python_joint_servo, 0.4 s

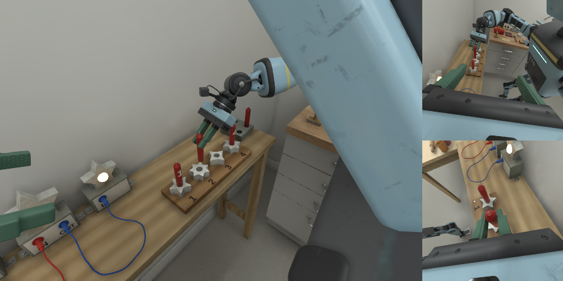R joints 128 52 -103 103 -59 43 -38, 553 -135 151, 19 70 -69, 97 -26 0, 20. L joints 99 46 -25 83 -50 101 -44, 494 250 370, -16 -90 -40, -99 17 1, 110. Torso joints 387. Base. Camera 218 255 566, 47 -63 -62, -81 -59 -1
right.servo_j([2.231, 0.901, -1.797, 1.793, -1.036, 0.749, -0.656])
right.gripper.move(0.020)
left.servo_j([1.728, 0.796, -0.443, 1.452, -0.865, 1.771, -0.770])
left.gripper.move(0.110)
torso.move(0.387)
base.move(0.000, 0.000, 0.000)

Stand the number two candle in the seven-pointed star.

right.servo_j([2.205, 0.865, -1.805, 1.789, -1.037, 0.726, -0.677])
right.gripper.move(0.014)
left.servo_j([1.724, 0.796, -0.443, 1.451, -0.865, 1.771, -0.772])
torso.move(0.388)
